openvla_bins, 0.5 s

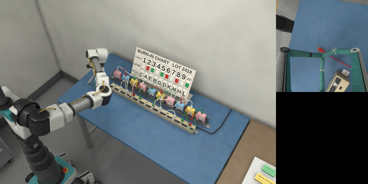R -307 -16 1996, -22 81 54, 67 -28 69, 0, tips 0 -4 167, 5 3 167, -6 4 167. Base. Camera 2300, -4 -66 -75

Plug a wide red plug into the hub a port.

129 137 135 128 128 128 0 128 121 129 135 132 130 121 132 130 128 128 128
